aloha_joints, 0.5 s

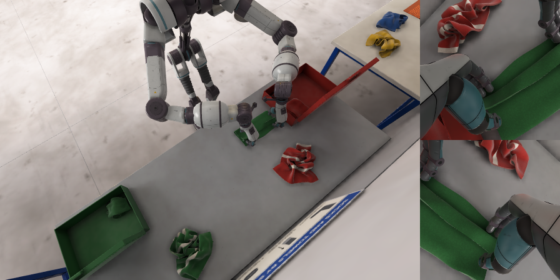R joints 82 36 -73 93 55 -81 51, 729 -104 861, -37 -2 -93, 93 5 -37, 52, tips 21 21 154, 30 93 155, 6 93 154. L joints 80 34 -69 90 54 -81 41, 744 106 863, -36 7 -93, -92 16 37, 52, tips 21 -21 153, 30 -94 154, 6 -93 154. Torso joints 499. Base. Camera 1087 -549 1988, -38 20 -90, 59 80 -7
[1.390, 0.590, -1.196, 1.569, 0.950, -1.422, 0.715, 0.44, 0.021, -0.021, 0.153, 0.030, -0.094, 0.154, 0.006, -0.093, 0.154, 1.424, 0.624, -1.271, 1.623, 0.962, -1.409, 0.896, 0.44, 0.021, 0.021, 0.154, 0.030, 0.093, 0.155, 0.006, 0.093, 0.154, 0.499, 0.000, 0.000, 0.000]

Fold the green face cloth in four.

[1.377, 0.625, -1.186, 1.647, 0.898, -1.391, 0.757, 0.47, 0.021, -0.019, 0.153, 0.030, -0.096, 0.154, 0.006, -0.096, 0.154, 1.419, 0.652, -1.268, 1.696, 0.897, -1.394, 0.942, 0.46, 0.021, 0.020, 0.153, 0.030, 0.095, 0.155, 0.006, 0.096, 0.154, 0.499, 0.000, 0.000, 0.000]
